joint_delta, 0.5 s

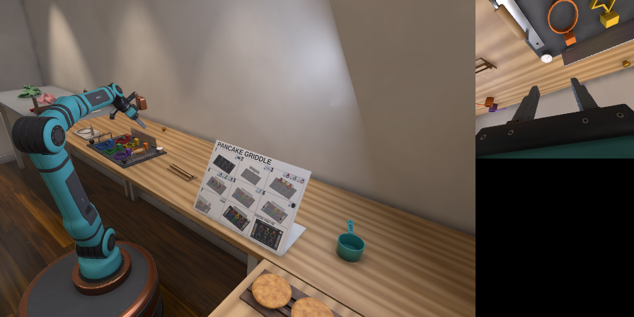R joints -35 -19 112 -30 67 61, 514 189 184, 54 -18 -82, 32 95 0, 57. Base. Camera -375 -1085 695, 74 52 -43, 58 -81 3

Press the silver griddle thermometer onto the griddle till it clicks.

done
